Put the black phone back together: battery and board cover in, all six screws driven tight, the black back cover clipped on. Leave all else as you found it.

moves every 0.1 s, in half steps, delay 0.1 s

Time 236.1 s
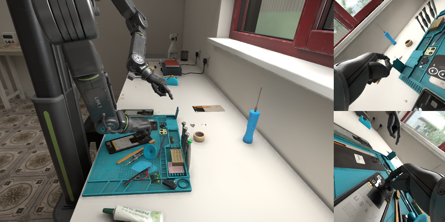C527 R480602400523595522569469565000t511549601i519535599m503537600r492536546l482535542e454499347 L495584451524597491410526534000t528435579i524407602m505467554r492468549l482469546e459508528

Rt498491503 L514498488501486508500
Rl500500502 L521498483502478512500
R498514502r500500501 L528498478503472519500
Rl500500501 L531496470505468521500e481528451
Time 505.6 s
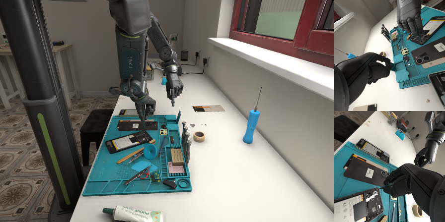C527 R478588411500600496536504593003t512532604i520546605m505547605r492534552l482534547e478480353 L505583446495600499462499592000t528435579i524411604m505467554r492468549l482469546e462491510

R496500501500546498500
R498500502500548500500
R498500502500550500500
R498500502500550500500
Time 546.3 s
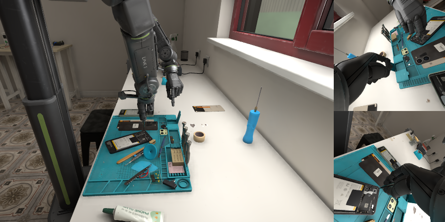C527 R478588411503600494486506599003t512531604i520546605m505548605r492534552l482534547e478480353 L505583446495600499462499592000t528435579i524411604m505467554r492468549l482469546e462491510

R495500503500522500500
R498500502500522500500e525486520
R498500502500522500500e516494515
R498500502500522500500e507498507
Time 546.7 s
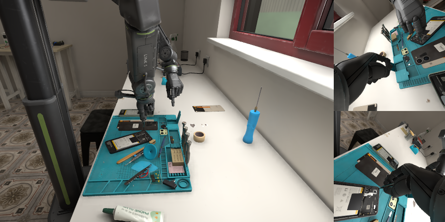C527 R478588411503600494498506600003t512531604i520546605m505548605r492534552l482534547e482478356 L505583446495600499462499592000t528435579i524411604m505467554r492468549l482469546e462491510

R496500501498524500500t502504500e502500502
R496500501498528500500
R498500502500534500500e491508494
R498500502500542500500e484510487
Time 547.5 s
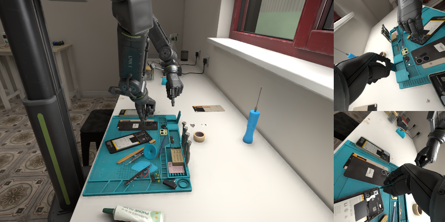C527 R478588411500600493540506592003t512531605i520546605m505548605r492534552l482534547e479480354 L505583446495600499462499592000t528435579i524411604m505467554r492468549l482469546e462491510

R498500502500566500500
R498500502500568500500
R498500502500566500500
R496500501500560500500
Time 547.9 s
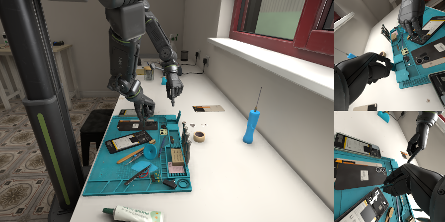C527 R478588411497600494570506571003t512531605i520546605m505548605r492534552l482534547e476483354 L505583447495600499462499592000t528435579i524411604m505467554r492468549l482469546e462491510

R496500501500548500500
R498500502498536498500
R498500502498522498500
hold
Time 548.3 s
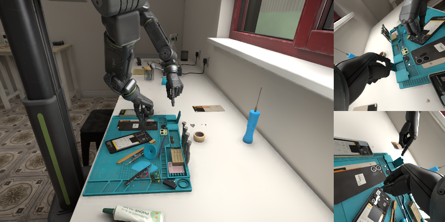C527 R477588412496600494584506553003t512531605i520546605m505548605r492534552l482534547e475486355 L505583447495600499462499592000t528435579i524411604m505467554r492468549l482469546e462491510

R498500500500504500500
hold
hold
hold
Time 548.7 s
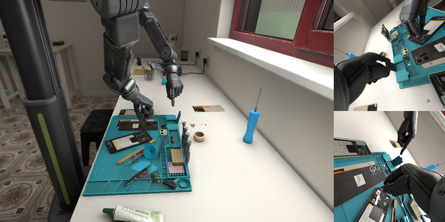C527 R477588411496600495585506552003t513531605i520546605m505548605r492534552l482534547e475486355 L505583446495600499462499592000t528435579i524411604m505467554r492468549l482469546e462491510

hold
R498500502
hold
hold
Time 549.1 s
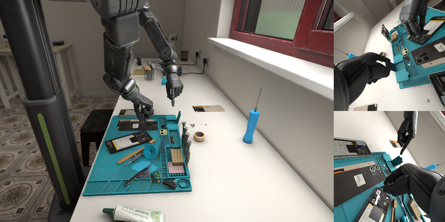C527 R477588411496600494585506552003t513531605i520546605m505548605r492534552l482534547e475486355 L505583447495600499462499592000t528435579i524411604m505467554r492468549l482469546e462491510

R498496502
R498494502
R498488502
R498486502500498500500
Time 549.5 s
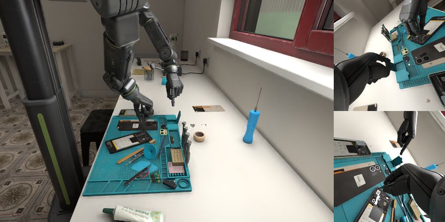C527 R477588411496600494585506552003t513531605i520547606m505548605r492534552l482534547e475486354 L506583446495600499462499592000t528435579i524411604m505467554r492468549l482469546e462491510

R498488502500482500500
R496494499500464500500
R498496500500446500500
R498498498500436500500
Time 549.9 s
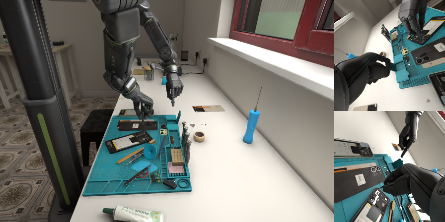C527 R477586411497600494576506564003t513531605i520547606m505548605r492534552l482534547e475483353 L505583447495600499462499592000t528435579i524411604m505467554r492468549l482469546e462491510

R498498498500426500500t500505498
R498500498500418500500
R500498500500406500500
R498498500500396500500
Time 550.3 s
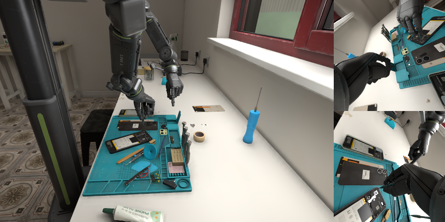C527 R477586411500600493542506591003t513532604i520547606m505548605r492534552l482534547e478479353 L505583446495600499462499592000t528435579i524411604m505467554r492468549l482469546e462491510

R500498500498384500500
R500500498498376500500
R500500498498366500500e517504523
R500500498498360500500
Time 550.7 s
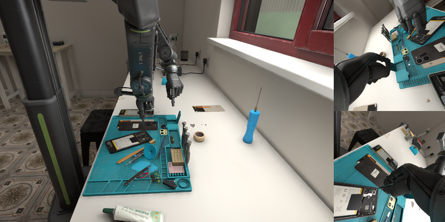C527 R478587411505600495476506597003t513532604i520547606m505548605r492534552l482534547e481477355 L506583447495600499462499592000t528435579i524411604m505467554r492468549l482469546e462491510

R500498500498358500500
R502498502498356502500e527522557
R501498504498358502500
R501498504498362500500
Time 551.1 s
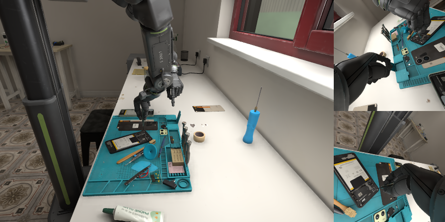C527 R478587411508600499414507551003t513532604i520547606m505548605r492534552l482534547e486480363 L506583447495600499462499592000t528435579i524411604m505467554r492468549l482469546e462491510

R499498504500372500500e528520569
R499498504498380500500
R499498504498392500500
R497500504498400500500e512518553
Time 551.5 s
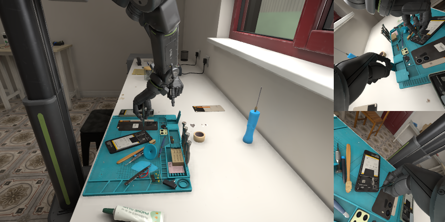C527 R478587411507600504402507484003t513532604i520547606m505548605r492534552l482534547e490482373 L506583447495600499462499592000t528435579i524411604m505467554r492468549l482469546e462491510

R497500506500412500500
R495500505500422500500
R497498506500432500500
R497498504500440498500
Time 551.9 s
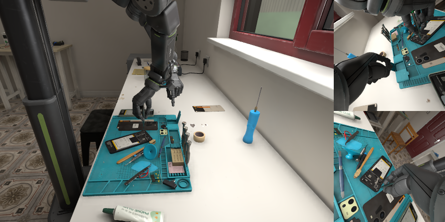C527 R478587412504600507419507442003t513532604i520547606m505548605r492534552l482534547e491484380 L506583446495600499462499592000t528435579i524411604m505467554r492468549l482469546e462491510

R497498504500458500500t499504499
hold
hold
hold
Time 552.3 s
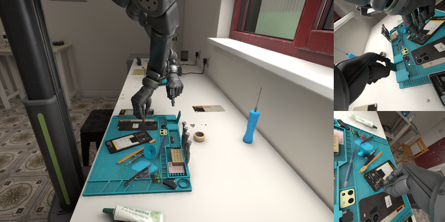C527 R478587412503600507431507428003t512531605i520547606m505548605r492534552l482534547e492484382 L506583447495600499462499592000t528435579i524411604m505467554r492468549l482469546e462491510

hold
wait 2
R500502502
R500504502
R500506502
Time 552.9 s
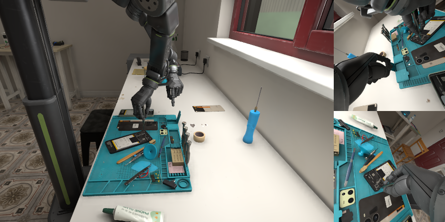C527 R478587412503600507431507428003t512532605i520547606m505548605r492534552l482534547e492484383 L506583447495600499462499592000t528435579i524411604m505467554r492468549l482469546e462491510

R500506502
hold
R498504502
hold
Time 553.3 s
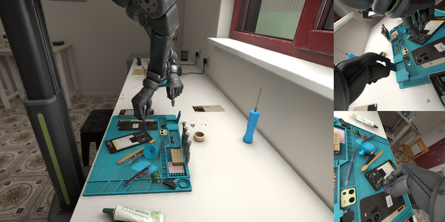C527 R479588412503600507431507428003t512532605i520547606m505548605r492534552l482534547e492485383 L506583447495600499462499592000t528435579i524411604m505467554r492468549l482469546e462491510

hold
hold
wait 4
Rt501507498i499497499m500498499
R498500500m500497499r499500498l500500499
